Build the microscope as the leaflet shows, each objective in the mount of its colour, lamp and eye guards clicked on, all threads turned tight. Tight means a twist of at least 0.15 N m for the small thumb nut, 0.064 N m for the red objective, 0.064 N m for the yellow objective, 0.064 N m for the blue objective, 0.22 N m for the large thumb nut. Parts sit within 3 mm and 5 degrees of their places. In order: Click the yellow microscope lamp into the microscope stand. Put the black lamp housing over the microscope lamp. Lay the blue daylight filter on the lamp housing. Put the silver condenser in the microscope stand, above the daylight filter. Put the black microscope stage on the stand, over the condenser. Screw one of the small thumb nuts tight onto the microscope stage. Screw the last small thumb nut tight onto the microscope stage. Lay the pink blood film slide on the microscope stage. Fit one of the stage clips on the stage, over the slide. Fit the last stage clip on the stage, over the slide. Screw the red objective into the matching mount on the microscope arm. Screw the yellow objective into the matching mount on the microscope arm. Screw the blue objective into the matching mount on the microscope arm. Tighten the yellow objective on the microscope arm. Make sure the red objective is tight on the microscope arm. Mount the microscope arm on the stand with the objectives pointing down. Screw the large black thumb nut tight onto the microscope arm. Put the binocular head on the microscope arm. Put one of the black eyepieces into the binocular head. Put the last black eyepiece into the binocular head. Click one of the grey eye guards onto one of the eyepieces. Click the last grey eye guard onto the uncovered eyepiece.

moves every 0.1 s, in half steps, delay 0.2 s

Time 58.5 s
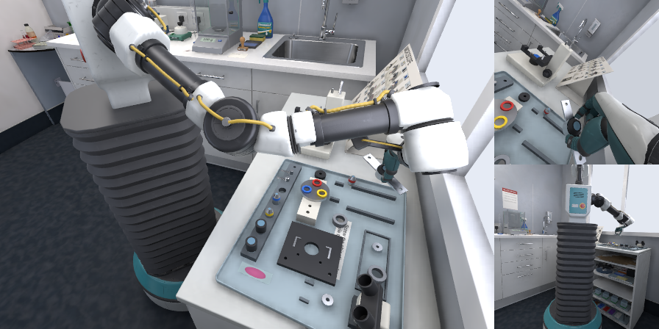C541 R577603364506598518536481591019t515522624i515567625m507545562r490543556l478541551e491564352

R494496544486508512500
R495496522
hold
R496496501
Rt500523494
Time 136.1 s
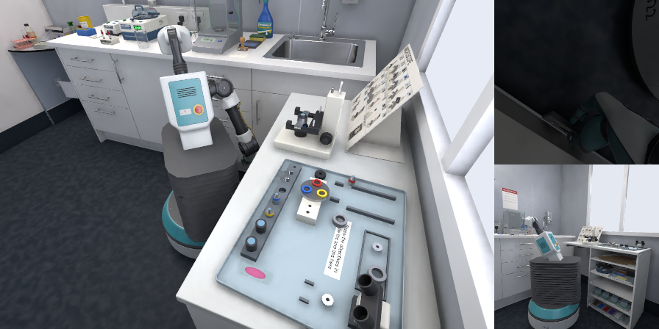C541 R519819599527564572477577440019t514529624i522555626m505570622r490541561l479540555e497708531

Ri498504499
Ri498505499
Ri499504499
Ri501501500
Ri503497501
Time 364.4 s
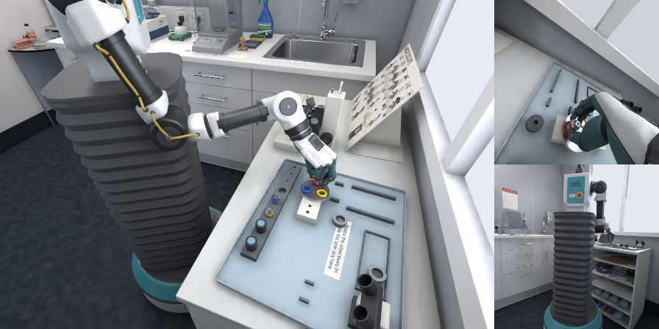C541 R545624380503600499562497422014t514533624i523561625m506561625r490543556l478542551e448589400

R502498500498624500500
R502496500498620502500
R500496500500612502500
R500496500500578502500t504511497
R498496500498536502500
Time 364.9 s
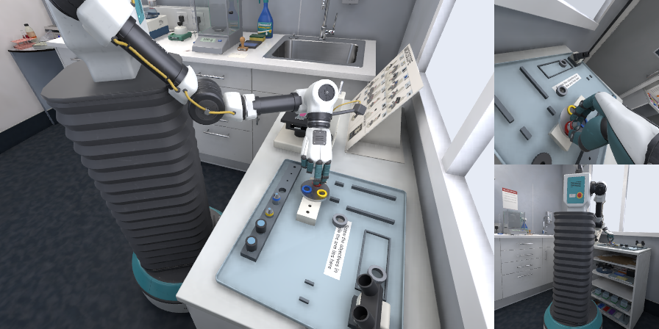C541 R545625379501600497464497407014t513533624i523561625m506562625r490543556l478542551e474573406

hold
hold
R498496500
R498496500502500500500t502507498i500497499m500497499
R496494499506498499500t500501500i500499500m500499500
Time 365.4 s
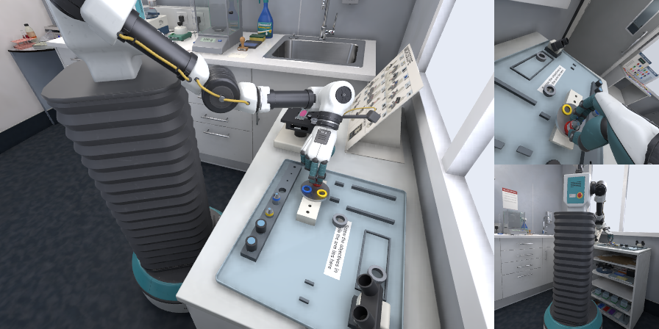C541 R545624379499600496449496414014t514533624i523561625m506561625r490543556l478542551e479569406

R496494497510482499500t500498500i500502500m500502500
R496494499506440499500t500497500i500504500m500504500
R496496501502404498500
R494498503500386500500i500502500m500502500
R496496501498384500500
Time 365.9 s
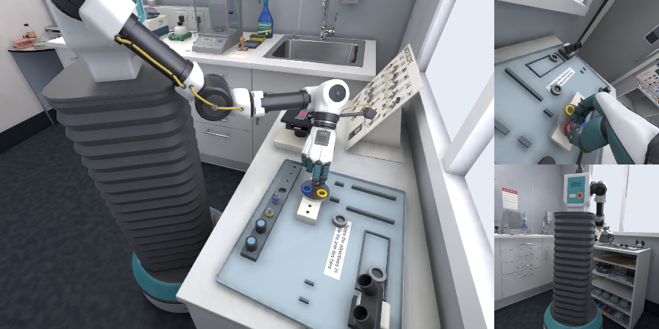C541 R545624379500600501484501401021t514529624i524564625m506565625r490543556l478542551e469578405

R498496502498386500500
R498498502498384498500
R500498502500384498500
R498498500500384500500
R500496502500384500500t500499500r500499502l500499501
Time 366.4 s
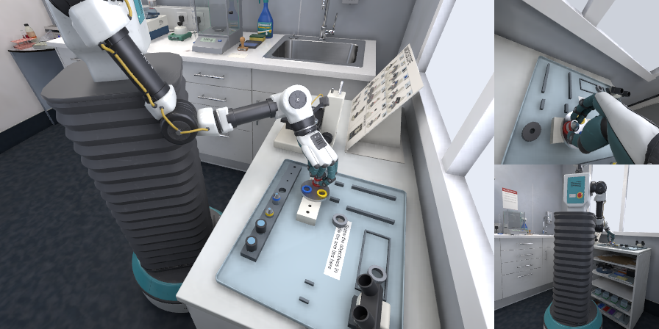C541 R545624379499600500575500434021t514529624i523565625m506565625r490543556l478542551e447590396

R500496502500386498500
R500498502502388498500i500501500r500499504l501499503
R498498502502388500500r500499503
R497498504502390500500t501499500l501499506
R500496502502388500500m500501500r500497504
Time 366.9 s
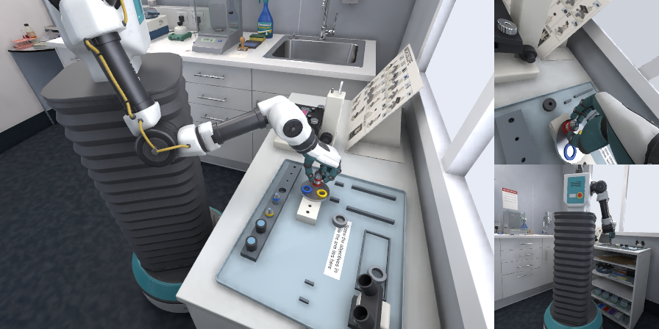C541 R545624379500600499596500527022t514528624i523565625m506565625r490542560l478540553e443588373

R500496502502388502500r500498504l500500503
R500496502502388502500l500500502
R500496502502388502500r500500502
R500494502502388502500
R500494502502394500500r500501501
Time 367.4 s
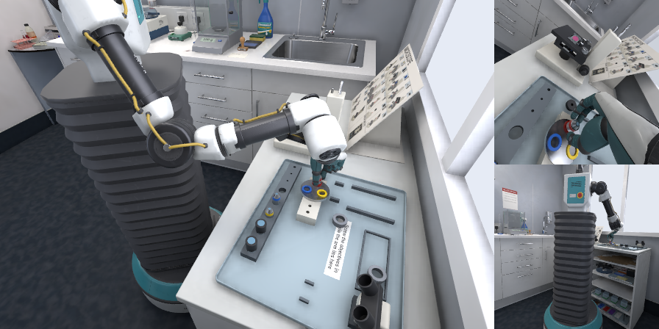C541 R545625379501600499532501595024t515527624i523566625m506566625r490539564l478540559e461577365

R498494502502404500500r500501501l501500501
R495494503500424502500r500501501
R495492505500458502500
R494494503
hold
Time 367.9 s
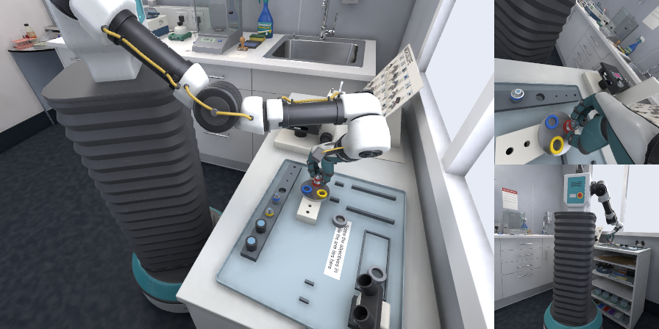C541 R545624379501600500461500592024t515527624i523566625m506566625r490540566l479540560e482563376

R496496499
hold
Rt500504500i500496500m500496500
Rm500495500
Rt500504500i500496500
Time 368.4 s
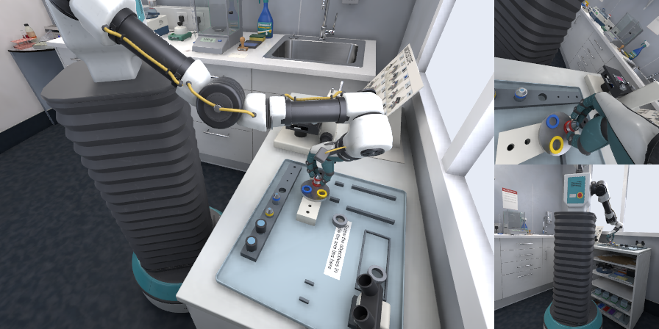C541 R545624379501600500461500592023t515528624i523565625m506566625r490540566l479540560e483563377

Rt500504500i500496500m500495500
Rt500499500i500501500m500495500
Rt500501500i500499500m501500500
Rt500505499i500497499m500499499l500500499
Rt501509498i499495499m500497498r500500497l500500497
R498496502500504500500t501507498i499497499m500497498
R498498502500532500500t501507498i499496499m500497498r500500497
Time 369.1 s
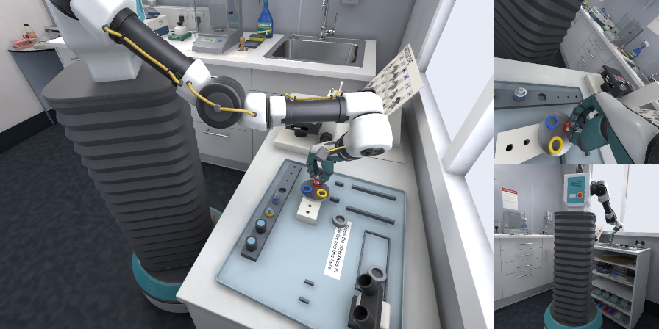C541 R545624379501600500461500592015t515532624i524562625m506561625r490540565l479540559e483563377

R498498502500566500500r500500497l500500498
R496496501500588500500t500508498m500497499l501500498
R496498501500602500500t500509498i499495499m500496499r500500497l501501498
R498498502500610500500t501510497i499494498r500500497l501501498
R497498504500612498500m500495498l500500498
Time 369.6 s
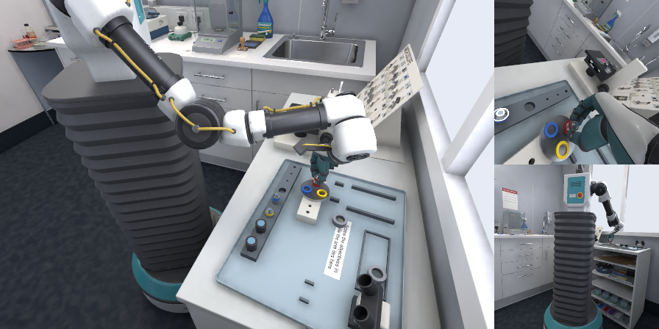C541 R545624379500600499516501599014t515533624i524562626m506561625r490540561l479540555e466574367

R497498504500612498500r500501497l500500498
R499498504500612498500l500500498
R499498504500612498500
R499496504500612498500
R500496502498612500500t503510497r499501499l500501499
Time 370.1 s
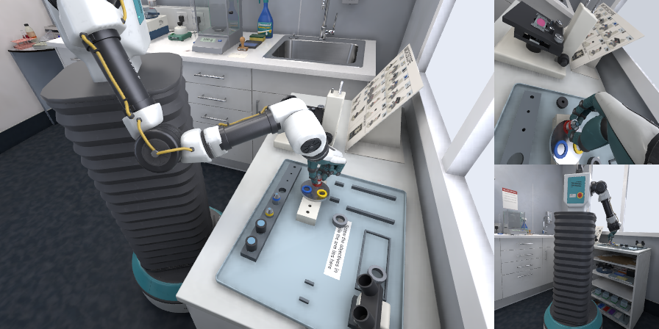C541 R545624379500600500591500542014t514532624i524561625m506560625r490541557l479540552e445586369

R502498502498614500500
R502496502498618500500
R500496502498622500500t502511497i499496499r500502499
R502496502498622502500
R502496502498624502500
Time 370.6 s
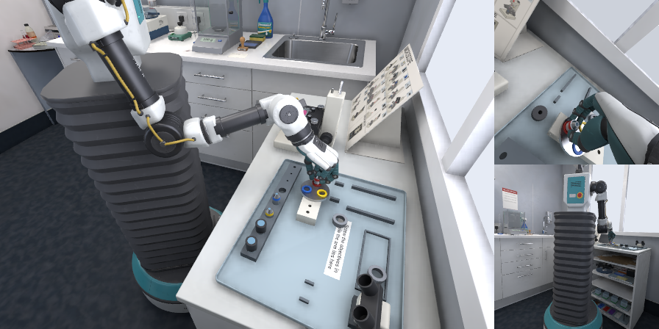C541 R545624379500600501583501445014t515532624i524561625m506560624r490542556l478541551e445590393

R502496502498622502500
R502496502498622502500
R502496502498624502500
R500496502498598502500
R500494502498554502500
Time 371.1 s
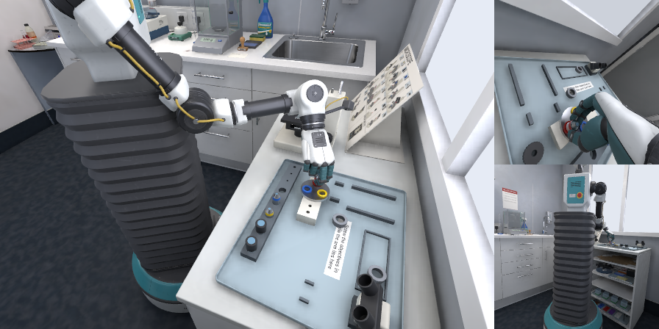C541 R545624379500600501492501400014t514532624i524561625m506560625r490543555l478541551e467579405

R498496502
hold
hold
hold
R498494500500498500500t502508498i499496499m500497499
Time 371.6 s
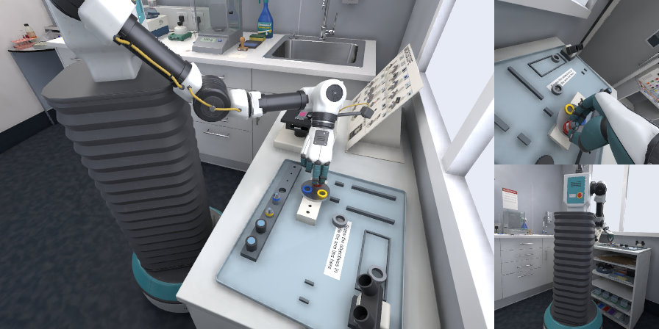C541 R545624379500600500468500405014t515532624i524561625m506560625r490543555l478541551e473575405

R498494500500490500500t501503500i500499500m500499500
R498496500500450500500t500499500i500501500m500501500
R498496502500408500500t500497500i500503500m500503500
R496496501500384500500i500504500m500504500
R496496501500380498500
R498498502500380498500m500502500r500499501l500499501
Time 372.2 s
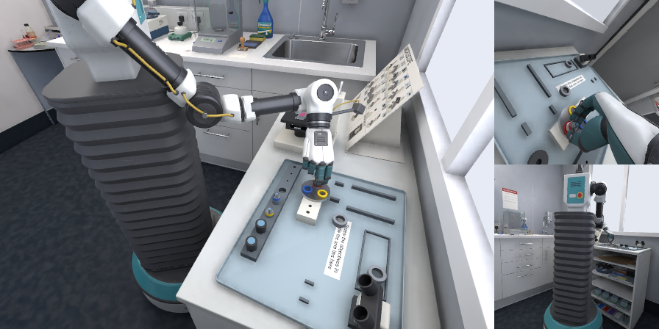C541 R545624379499600501511501401019t515529624i524563625m506562625r490543555l478541551e460584403

R498498502500378498500m500501500r500499502l501498503
R500498502500378500500t500499500m500501500r500499505l500498505
R500498502500378500500m500501500r500499504
R500496502500380498500r500499506
R498496502502384498500r500499505l501500502
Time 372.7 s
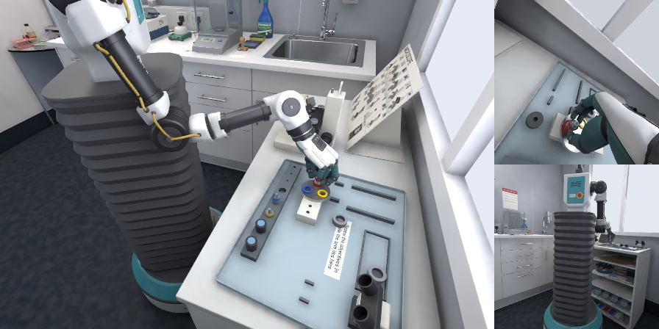C541 R545624379499600500592501461023t515528624i524565625m506565625r490542559l478539555e443590387

R498498502502388500500r500499505
R500498502502388500500r500500502l501500502
R500496502502390500500r500500501l500500502
R500496502502390500500i500501500
R500496502502388502500
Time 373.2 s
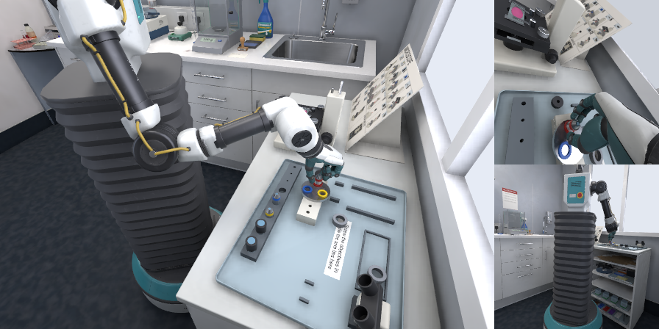C541 R545624379501600499582500557023t515528624i524565625m506566625r490540565l479539558e449583365

R500496502502388502500l500500501
R500494502502388502500
R497494504502396502500
R497494504502406502500
R495494503500432502500
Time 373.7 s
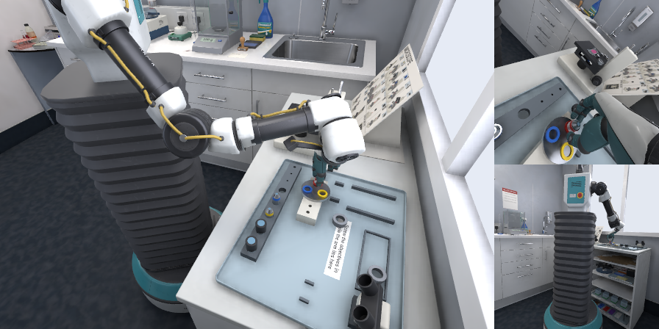C541 R545624379501600499499501600024t515528624i524566626m506566625r490540566l478539560e473570371

R495492503500464500500
hold
hold
hold
R500496502t500505500i500495500m500496500
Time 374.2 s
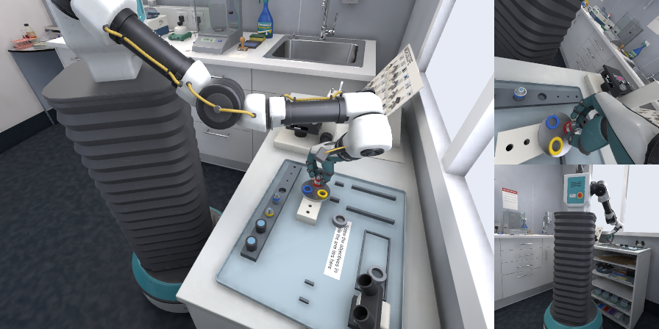C541 R545624379501600500461500592024t515528624i524566626m506566625r490540566l478539560e482563376

R502496502
Rt500505500i500494500m500496500
R498496502500506500500t500499500i500494500m500495500
R496496501500534500500i500499500
R496498499500566500500t500502499i500498499m499500500
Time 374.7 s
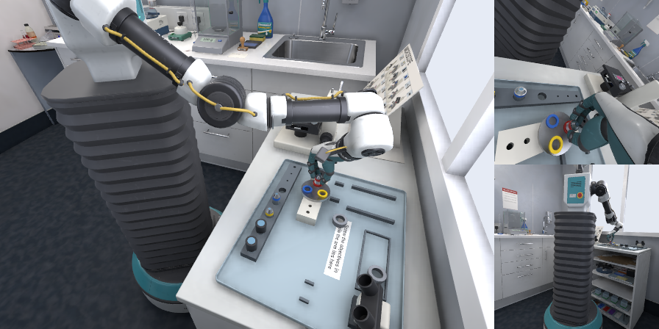C541 R546624379501600500461500592017t515531625i524562626m506562625r490540566l478539560e483563376

R496498499500586500500t500507499i499496499m500499499
R496496499500598500500t501511497i499494498m500497498r500500497l501500497
R498496502500608500500t501512497i498492498m500494497
R498496502500610500500r500500497
R498496502500610498500r500500497l501500498
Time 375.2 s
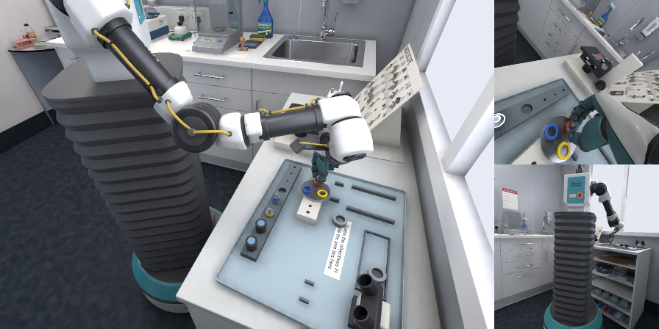C541 R545624379500600499525501597014t515532624i524561626m506561625r490540564l479539558e461577365

R498496502500610498500t502510497l501500498
R498496502500612498500i499492497r500500497l500500498
R500496502500612498500r500500497l500500498
R500496502498610500500
R500496502498614500500t502511497r500501497l500501498
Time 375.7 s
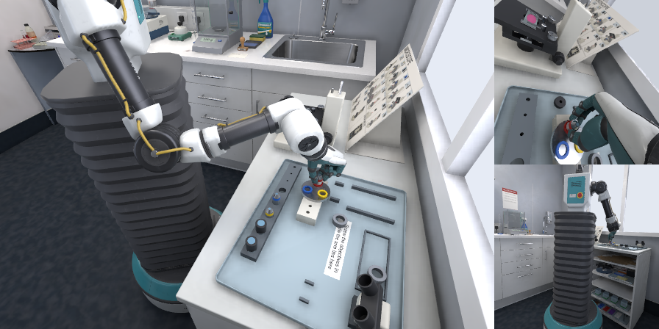C541 R545624379500600500594500534014t515532624i524560626m506561625r490540560l479539555e444588373

R500496502498618502500
R498496502498620502500
R500496502498624502500r499501499l500501499
R500496502498622502500
R500496502498622502500
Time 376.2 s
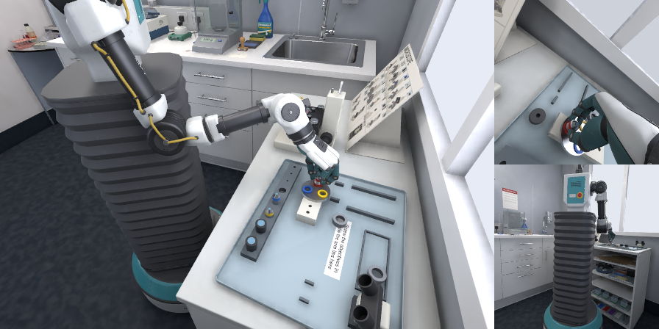C541 R545624379500600501578501437013t515532624i525560626m506560625r491541557l479540552e449589397

R498496502498622502500m500496499r500502499l500501499
R498496502498624502500
R498494502498602502500
R498494500500556502500
R498494500500518500500
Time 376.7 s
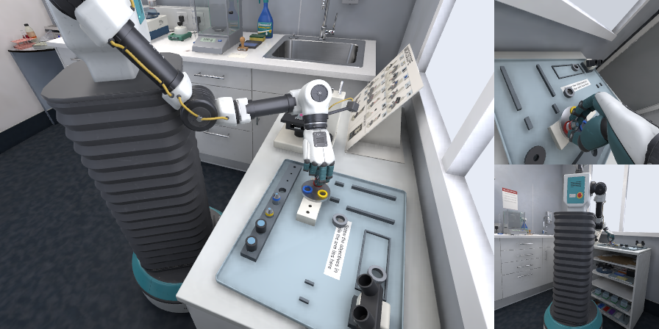C541 R545624379500600500483500401013t515532624i525560625m506560625r490543556l478542551e471576405

R496494501t503510497i498494498
Rt503509498m500497499
Rt502508498i498495499
Rt501507498i499496499m500498499
Rt500503499i500498499m500499499
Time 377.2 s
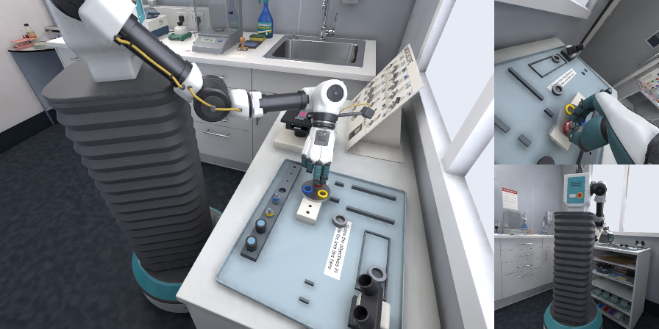C541 R545624379500600500468500405014t515531624i524560626m506560625r490543556l478542551e473574405

R498496502500492500500t500499500i500501500m500501500
R500496502500454500500t500497500i500503500m500503500
R500496502500412500500t500496500i500504500m500505500
R496498501500386500500
R496496499500378500500t500499500m500502500
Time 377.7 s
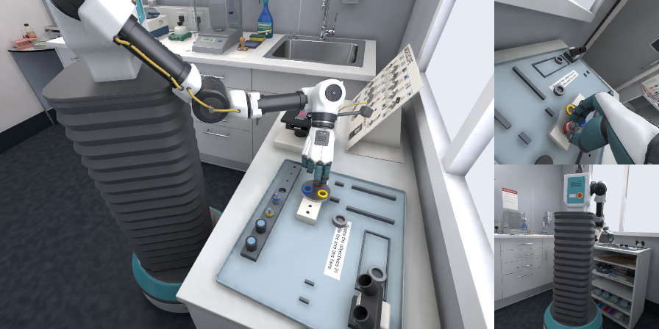C541 R546624379499600500488500401019t515529624i524562626m506562625r490543556l478542551e466580405

R496496499500376498500i500502500m500501500r500498504l500498504
R498498502500378498500m500501500r500499503l500499503
R500498502500378498500r500498507l501498506
R500496502500378500500r500499504l501500503
R500496502500382500500i499500500r500500504l500500503
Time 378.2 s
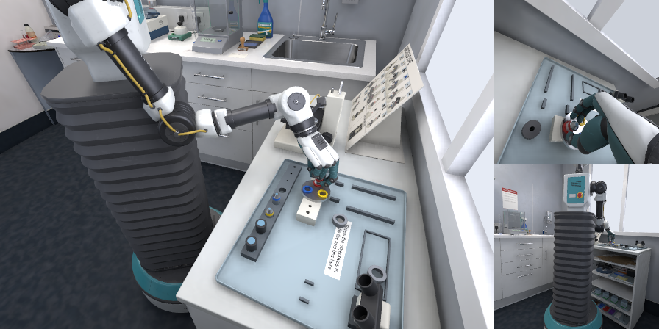C541 R545624379499600500581501441024t515527624i524566626m506566625r490542559l478541554e445590392

R500498502502386498500r500500502l500500502
R500498502502388498500r500500502
R498498502502388500500r500500502
R498496502502390502500r500500502l500500501
R500496502502388502500r500499501
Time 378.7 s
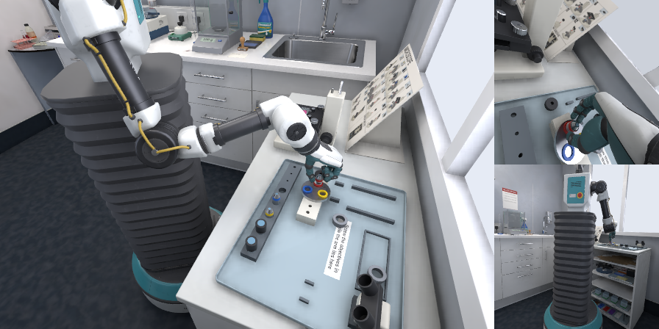C541 R545624379501600499593500538024t515527624i523566626m506566625r490541564l478540558e446586369

R500496500502388500500r500499501
R500496500502386500500l501499501
R500494502502388502500
R497494504502400502500
R497494504502410502500
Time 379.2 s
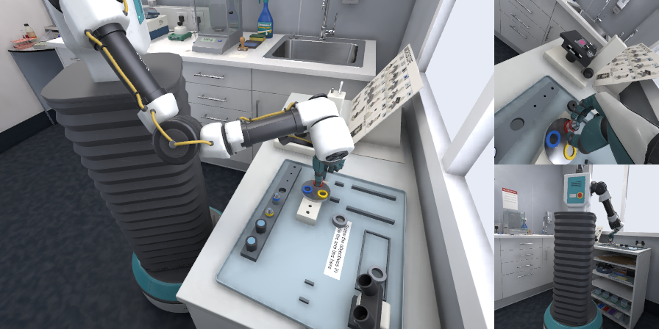C541 R546624378502600499520501598024t515527624i523566626m506566625r490540566l479539560e468574368

R495494503502426502500
R495492503500456502500
hold
hold
hold
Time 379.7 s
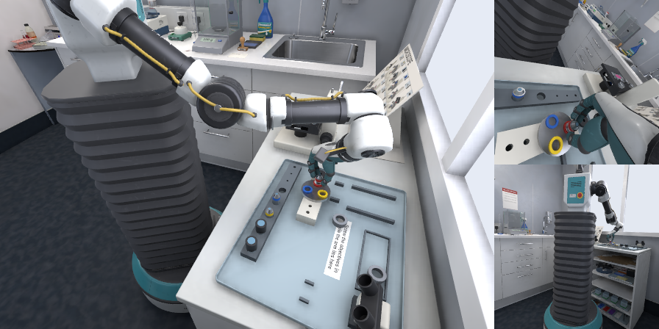C541 R546624379501600500461500592024t515527624i523566626m506566625r490540566l479539560e483562377

Rt500504500i500495500m500497500
Rt500505500i500494500m500495500
Rt500505500i500494500
Rt500505500i500493500m500495500
Rt499500500i500499499m500495500
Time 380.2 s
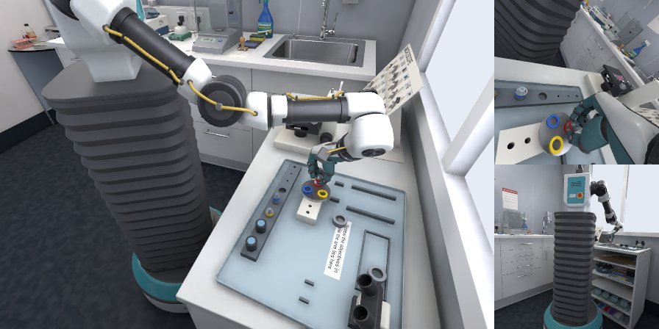C541 R546624379500600500461500592017t515530625i523562626m506563625r490540566l479539560e483562377

Rt500503499i500497499m500499500
Rt500508497i499495498m500498498r500500498l500500499
Rt501511497i499494498r500500497l500500497
R498496502500502500500m500497498l501500497
R498496502500528498500t501509498r500500497
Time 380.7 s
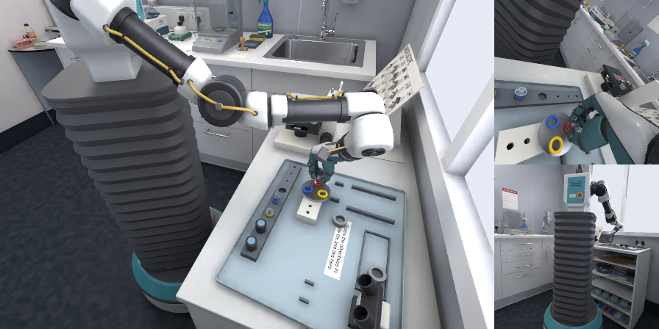C541 R546624379500600500461500592014t515531624i524560626m506561625r490540565l479539559e483562377

R498496502500560498500r500500497l501501497
R496496501500582500500
R498496500500596500500t501510497i499494498m499496498r500500497l500500498
R498498502500606500500t502512497i499493498m499495498r500500497l500500498
R498498502502610498500l500500498
